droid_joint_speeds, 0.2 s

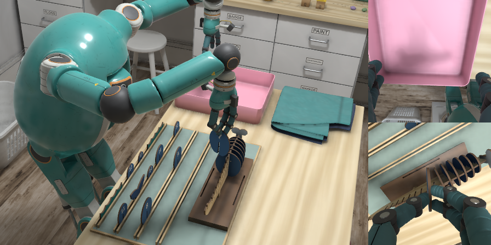R joints 109 60 -61 78 99 -106 -21, 558 -209 219, 0 5 -100, 41 91 5, 0, tips 0 -7 145, 12 8 146, -12 8 147. L joints 77 85 -28 124 -72 109 -28, 373 287 189, 1 0 -100, 0 -100 0, 126, tips 0 75 145, 12 -74 147, -12 -74 147. Torso joints 439. Base. Camera 830 -1384 1062, -25 78 -57, 94 33 4

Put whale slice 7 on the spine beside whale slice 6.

[0.13, -0.28, -0.05, -0.61, -0.06, -0.08, -1.55, 1.00, 0.000, 0.000, 0.000, 0.000, 0.000, 0.000, 0.000, 0.000, 0.000, 0.01, 0.00, 0.00, 0.00, 0.00, 0.00, 0.00, 0.00, 0.000, 0.000, 0.000, 0.000, 0.000, 0.000, 0.000, 0.000, 0.000, -0.001, 0.000, 0.000, 0.00]
